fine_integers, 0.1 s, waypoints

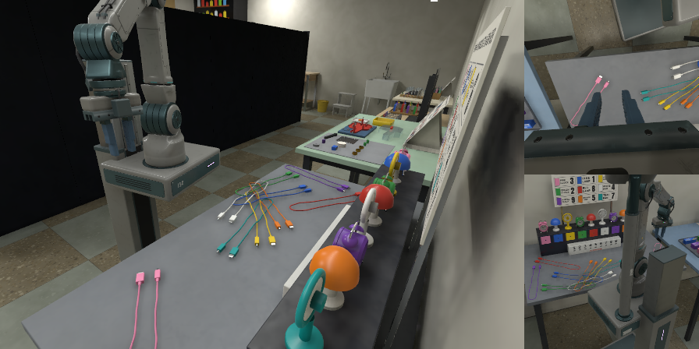R 212 -310 303, 9 -3 -100, 23 97 -1, 31. Camera 729 -751 526, -32 85 -42, 93 37 4
21220,-31003,30256,3464,30306,-292,3069

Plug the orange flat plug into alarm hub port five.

27775,-25673,26600,4972,29603,-425,3130
